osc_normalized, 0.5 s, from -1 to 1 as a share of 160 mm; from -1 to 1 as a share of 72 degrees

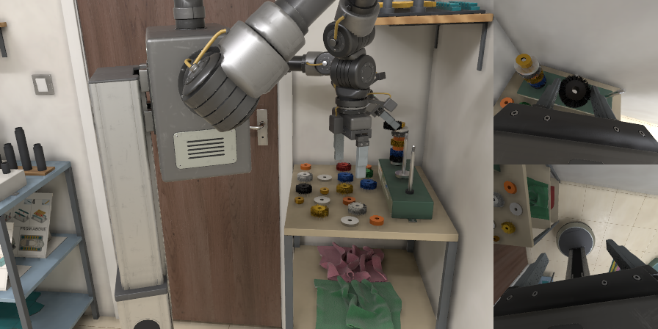R 376 -88 298, 0 0 -100, 0 -100 0, 110. L 709 323 256, 72 -20 -67, -27 -96 0, 56. Base. Camera -36 -998 670, 18 92 -35, 98 -20 -4

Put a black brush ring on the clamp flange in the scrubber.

[0.000, 0.000, 0.000, 0.000, 0.000, 0.000, -1.00, 0.242, -0.068, -0.094, 0.000, 0.000, 0.000, 0.15, 0.000, 0.000, 0.000]
